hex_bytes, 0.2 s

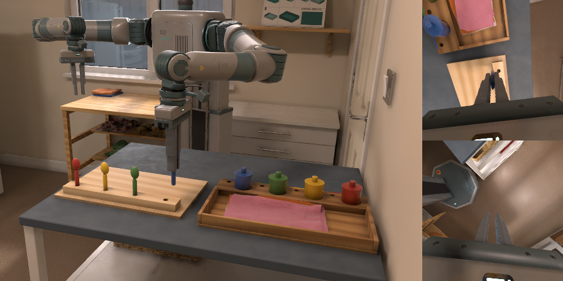R -528 317 1600, 0 100 -1, -89 0 -46, 16. L -89 381 971, 0 100 0, -29 0 -96, 11. Base. Camera 505, 1 30 95, 100 -3 0

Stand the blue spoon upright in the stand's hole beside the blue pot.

800800800800800800DF29016657DE7F98027E2EFF800800800
